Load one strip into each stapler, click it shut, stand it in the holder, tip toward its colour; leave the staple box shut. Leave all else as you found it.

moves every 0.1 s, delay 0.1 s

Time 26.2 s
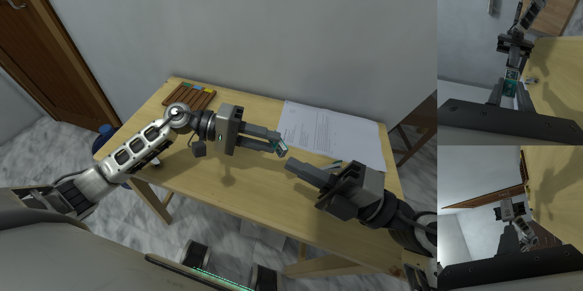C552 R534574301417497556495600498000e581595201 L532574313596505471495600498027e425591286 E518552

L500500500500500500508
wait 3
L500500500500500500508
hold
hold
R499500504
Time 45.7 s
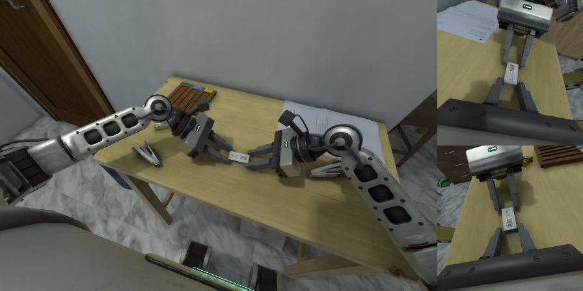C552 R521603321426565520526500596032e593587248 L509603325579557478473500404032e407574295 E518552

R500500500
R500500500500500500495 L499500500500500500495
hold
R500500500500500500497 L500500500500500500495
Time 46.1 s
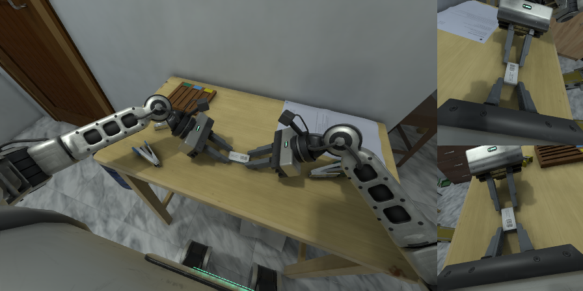C552 R521603321426565520526500596028e593587248 L509603325579557478474500404028e407574295 E518552

hold
L500500500500500500497
R500500500500500500496
R500500500500500500508
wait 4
L498500501
L496500501
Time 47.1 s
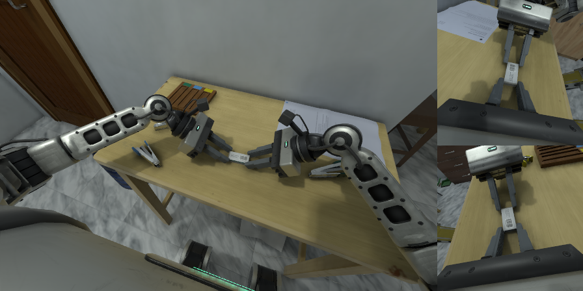C552 R521603321426565520526500596027e593587248 L508603325579557478473500404027e406574295 E518552

L494500502
L492500503
hold
L495501502
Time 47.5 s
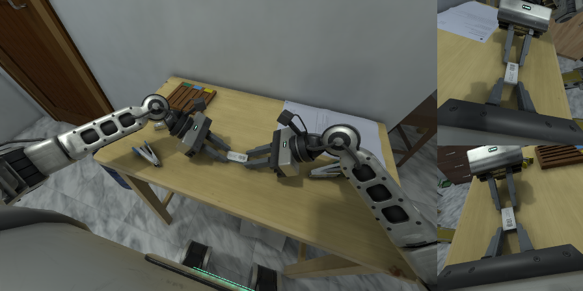C552 R521603321426564520527500596027e592587248 L506603326579557478473500404027e406573294 E518552

hold
hold
L495500501
L490500503
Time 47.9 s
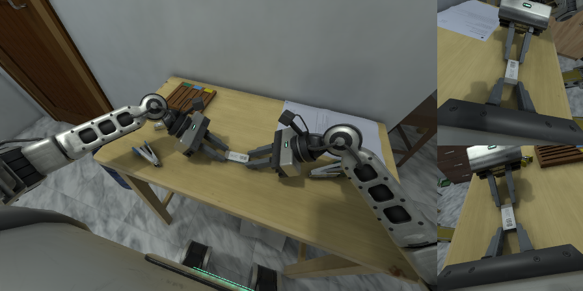C552 R521603321426565520526500596027e593587248 L506603326579557478473500404027e405573294 E518552

L488500503
L489500503
L489500503
L489500503
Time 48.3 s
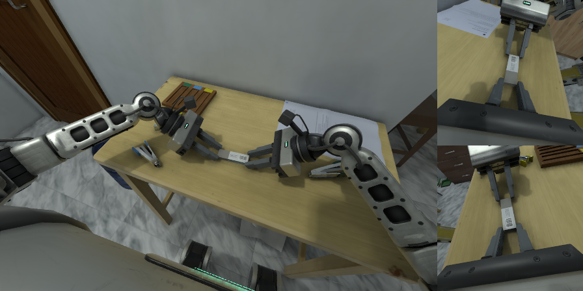C552 R521603321426565520526500596027e593587248 L501603327579557478473500404027e402571293 E518552

L493500502
hold
hold
R500497500 L500497500
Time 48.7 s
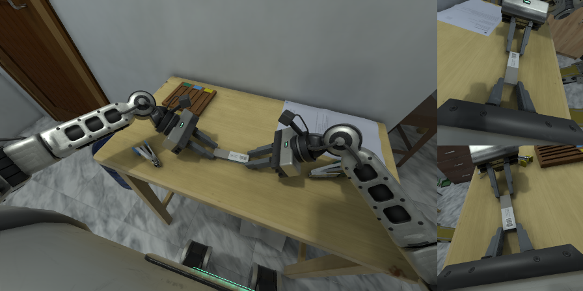C552 R521603321426565520526500596027e593587248 L498603328579557478473500404027e401570292 E518552

R500494500 L500494500
R500493500 L500493500
R500494500 L501494500
R503496499 L508496498
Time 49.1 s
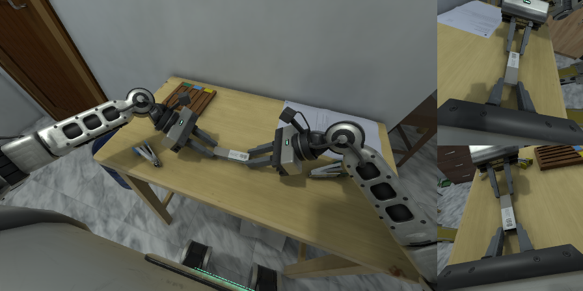C552 R521601321427565520526500596027e593586249 L498601328579557478473500404027e400569292 E518552

R507498498e501501496 L516498496
R509499498 L519499495
R508499498 L519499495
R508499498 L519499495
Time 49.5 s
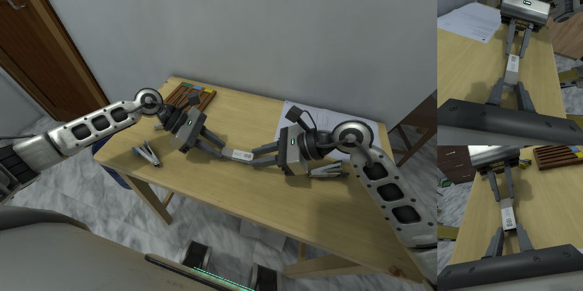C552 R524600320426565520526500596027e594586248 L505600326579557478474500404027e403571294 E518552

R508500498 L519499494
R508500497 L519500494
R507499498 L517500495
R504500499 L510500497500501500500
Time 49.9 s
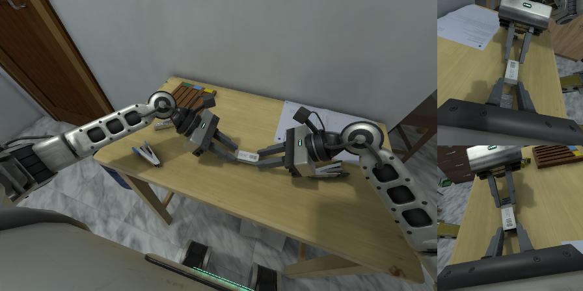C552 R528600319426565520526500596027e596585246 L513600324579557478474500404027e408574297 E518552

L503500499
R500500500
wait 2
R500503500 L500503500
R500507500 L501506500
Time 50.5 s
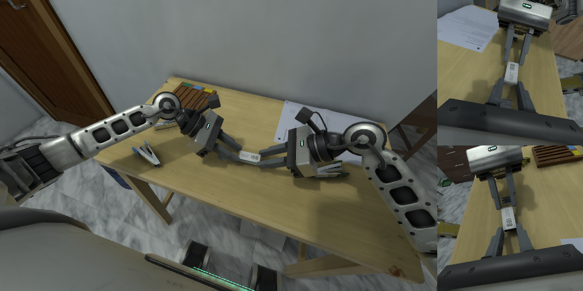C552 R528600319427565520527500596027e597585245 L515600323579557478473500404027e410575298 E518552

R500508500 L501508499
R500507500500500500510 L501507499500500500504
R500505500500500500504 L501505499
hold
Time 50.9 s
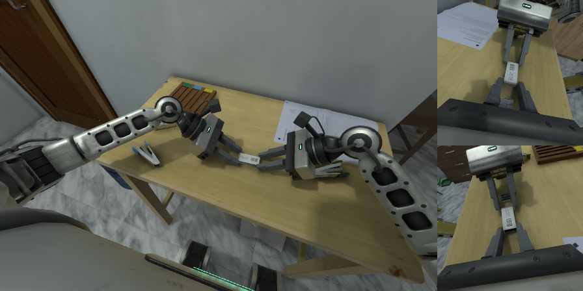C552 R529603319426565520527500596027e597586244 L515603323579557478473500404031e411576297 E518552

hold
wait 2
L499500501
R504500499 L497500501
R508500498 L494500502
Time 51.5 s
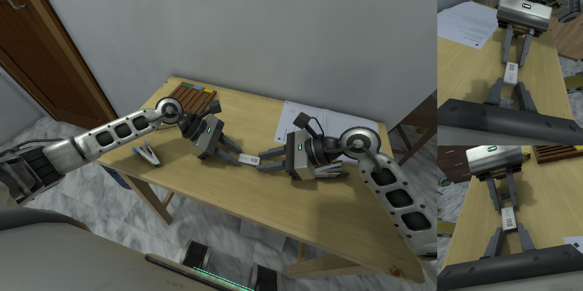C552 R529603319426565520527500596031e596586244 L515603323579557478473500404031e411576297 E518552

R507500498
hold
hold
R500500500500500500495 L500500500500500500495
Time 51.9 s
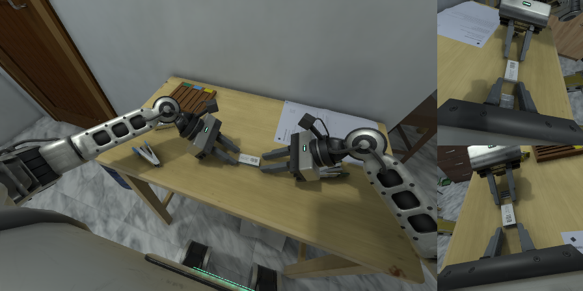C552 R531603319426565520526500596031e598585243 L514603324579557478473500404031e410575296 E518552

hold
R500500500500500500495 L500500500500500500495
hold
R500500500500500500495 L500500500500500500495
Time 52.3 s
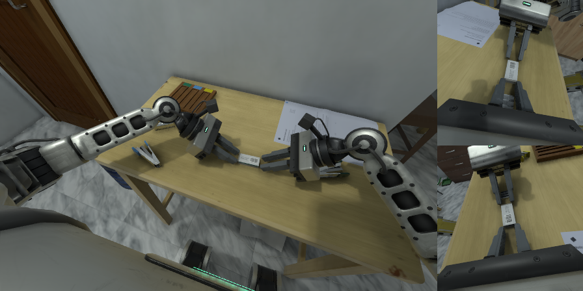C552 R531603319426565520526500596021e598585243 L514603324579557478473500404021e410575296 E518552

hold
hold
R498500501 L502500499
R497500501 L505500498
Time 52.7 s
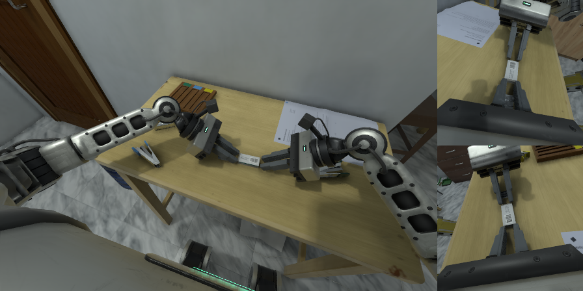C552 R531603319426565520526500596016e598585243 L514603324579557478473500404016e410575296 E518552

R497500501 L506500498
R497500501 L505500499
L503500499
L501500500
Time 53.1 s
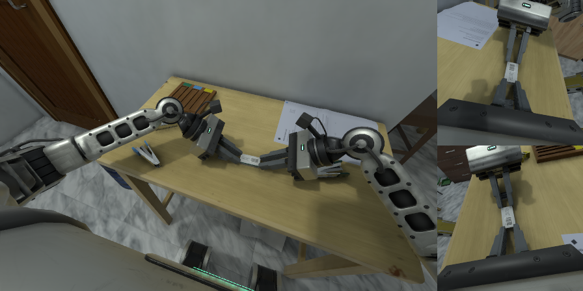C552 R530603319427565520527500596016e597586244 L516603323579557478473500404016e411576297 E518552

R500500499 L495499501
R501500499500500500520 L489497503500500500522
R502500499 L490498502
hold
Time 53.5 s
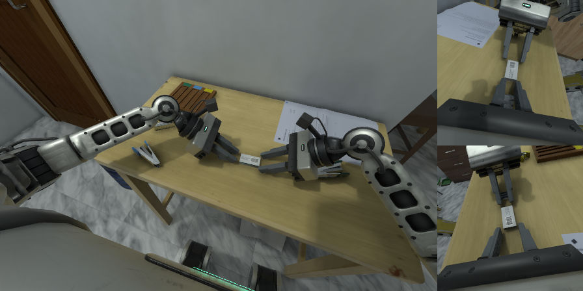C552 R530603319427565520527500596036e597585243 L513602324579558478473500404034e410575297 E518552

hold
R499500500
R495500501
R490500503
R487500504
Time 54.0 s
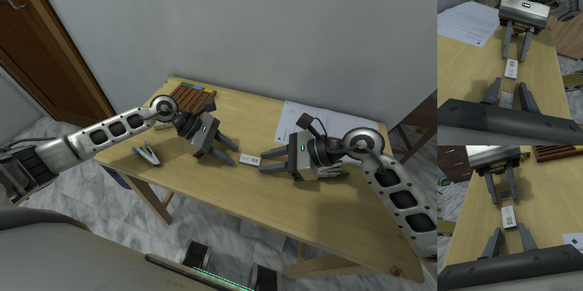C552 R529603319427565520527500596036e597586244 L512602324579557478473500404038e409575296 E518552

R488500503
R493500502
hold
hold
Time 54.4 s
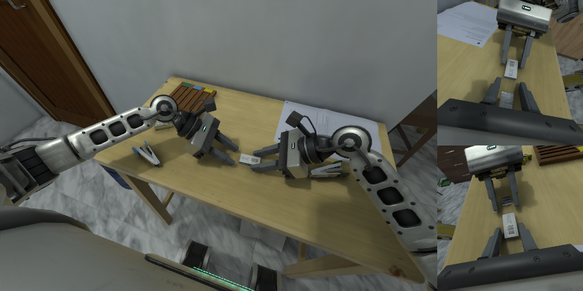C552 R525603320427565520527500596036e595586246 L512602324579557478473500404038e409575296 E518552

R501500500500500500495
hold
R500500500500500500495
hold
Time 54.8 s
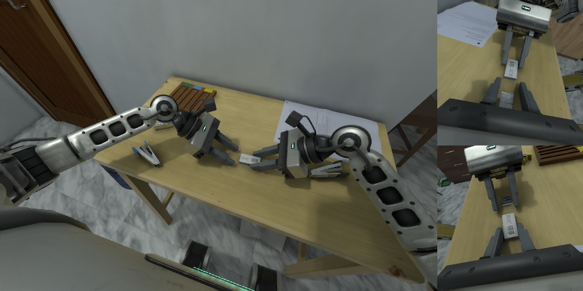C552 R525603320427565520527500596031e595586246 L512602324579557478473500404038e409575296 E518552

hold
hold
R500492500 L494491502
R501484500499501501500 L489483503501500499500
R503482498495503505500 L492480502506502496500
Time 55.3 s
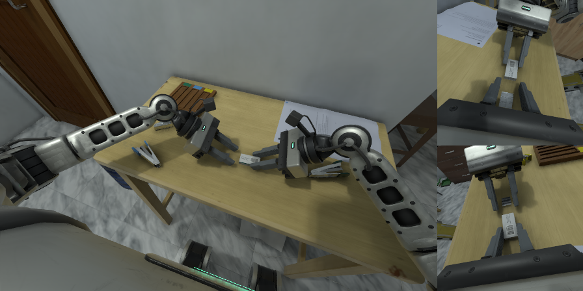C552 R525602320427565520527500596028e595586246 L511601324579557478473500404038e408574296 E518552

R504482495490505510500 L499481500513504492500
R506482493483509515500 L507481498521507488500
R508483492478512519500e499506488 L513482496526509485500
R510483492476513522500 L516482494528509483500
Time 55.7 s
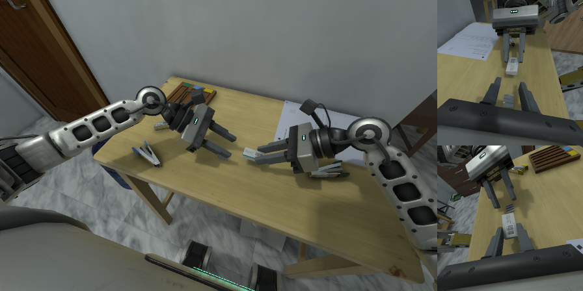C552 R527594318420557517533519592028e596585245 L511592324584552484469522408038e404572294 E518552

R511482492476513522500 L516481493529509483500
R511482492476513522500 L516481493530510483500
R511482493476513522500 L516481493530510482500
R511482493475513522500 L516481492530510482500
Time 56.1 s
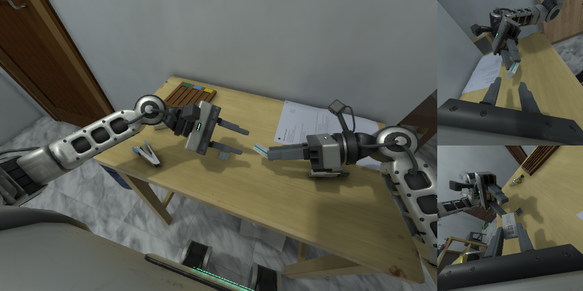C552 R531586315408534518537562570028e596588237 L518584321593535490468567433038e405577290 E518552

R512482494476513522500 L515481492530510483500
R512482494476513522500e495506474 L515482491530509483500
R512482494476513522500 L515483491528509483500
R513483495476513522500 L515486492523508487500
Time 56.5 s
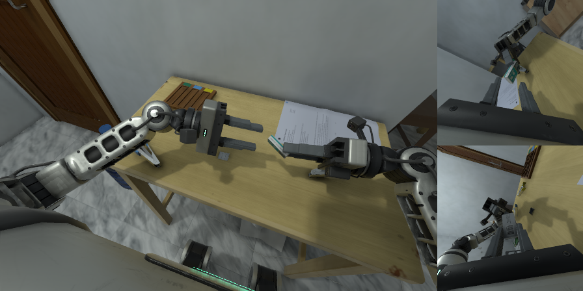C552 R537578312405511529521592534028e596590227 L524575318598514487483595474038e412584286 E518552

R513485496477512521500 L516490493517505491500
R508491497486508513500 L517495494509503495500
L516499496503501498500
R500500500 L510500499
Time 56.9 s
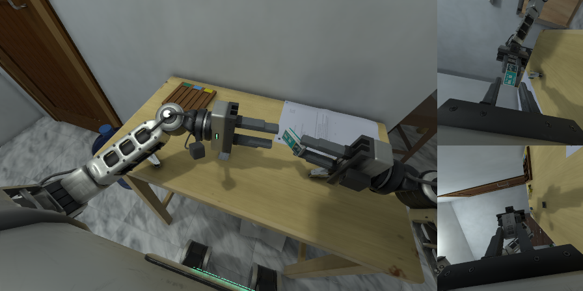C552 R542572310410496544497600502028e595591216 L532571315598504481497600501038e421590286 E518552

hold
hold
hold
L505501499500508500500
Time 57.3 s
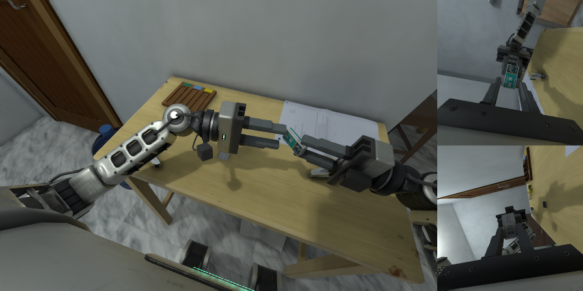C552 R542572310410496544497600502028e595591216 L534571314598503481497600502038e423590286 E518552

L510502498500517501500
L512501498499520501500
L511500498499518500500
L507500499500511500500
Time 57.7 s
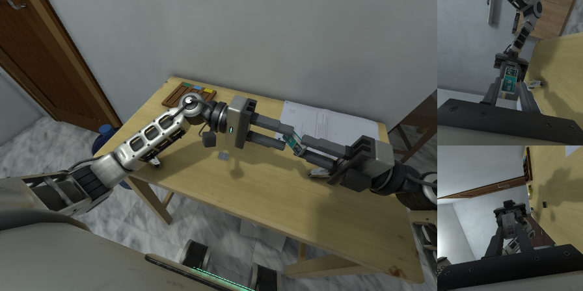C552 R542572310410496544497600502028e595591216 L538571314591504459497600501038e431589293 E518552

L502500499
hold
hold
hold
L500500500500500500488
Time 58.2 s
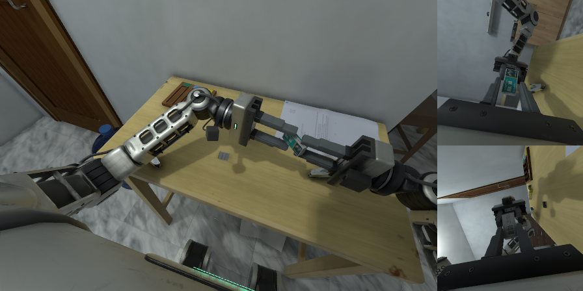C552 R542572310410496544497600502028e595591216 L539571313588504453497600502038e435588297 E518552

hold
hold
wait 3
R500499500499500500511
hold
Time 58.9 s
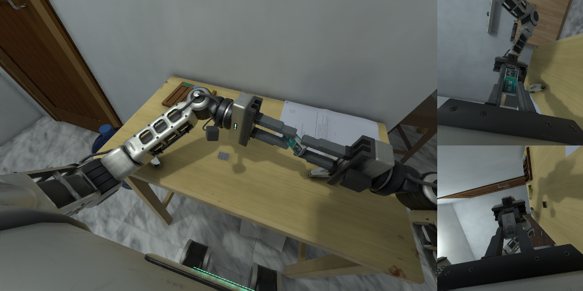C552 R542572310410496544497600502028e595591216 L539571313588504453497600502027e435588297 E518552

R500500500
hold
R506501497
R516501492
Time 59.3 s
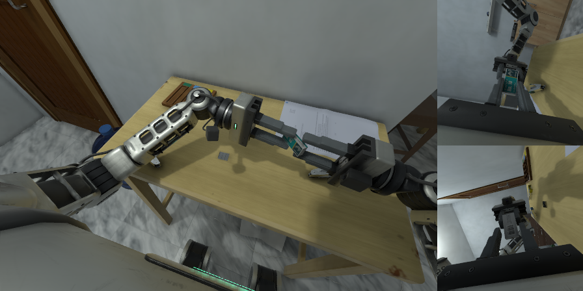C552 R542571310410497544497600501039e595591216 L539571313588504453497600502027e435588297 E518552

R521501493504498498500 L502505501496496506500
R517501500509494493500 L504513501488490517500
R509501511514490487497 L504518501483485524500
R502500520520487482500 L504519501481484526500
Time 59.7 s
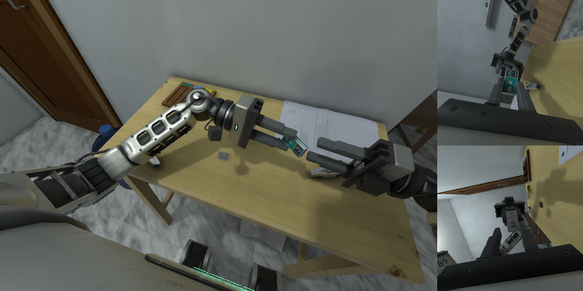C552 R549572308408498540501600508039e598589216 L540574313590511459485599493027e433587297 E518552

R499501525524485479500 L504520501481484526500e491489510
R499501527525484478500 L503521500481484526500
R500502528525484478500 L502520500481483526500
R500502528525484478500 L501520500481483526500
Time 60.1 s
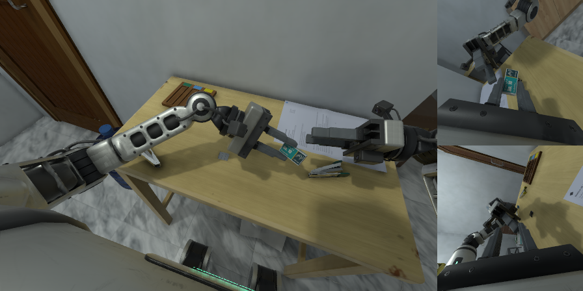C552 R549572318404516521524587544036e601585238 L542583313589537474455579459027e428582302 E518552

R500502528525485478500 L501520499481484526500
R501502528525485478500 L501520498481484526500
R502502529525485478500 L501519497481483526500
R502502530525484478500 L500519497481484526500
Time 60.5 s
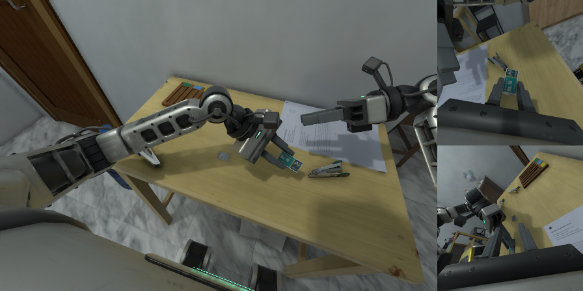C552 R549573331410542509532553578036e601575258 L543592313575564480444543429027e434578308 E518552

R502502530525484478500 L500518498483486523500
R502501531525485478500 L500516498487489518500
R502500524519488483500e492483519 L500514497492493511500
R501500511509494492500e495494509 L500512499497497505500
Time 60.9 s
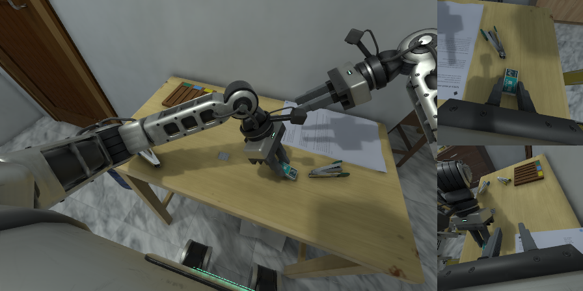C552 R550574344426566510521509597036e598563272 L543600312554580476454504412027e445575312 E518552

L500510500
L500506499500500500500
hold
hold
